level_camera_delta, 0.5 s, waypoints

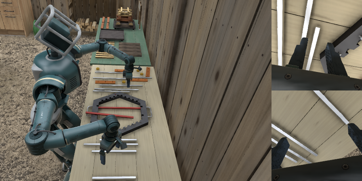R -59 895 687, -1 100 0, -52 -1 -86, 110. L 11 957 1386, 1 100 -1, 6 -1 -100, 34. Base. Camera 1037, 4 59 81, 100 -7 0

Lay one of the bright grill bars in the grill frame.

R500500500 L376544493500501501484 B500500500
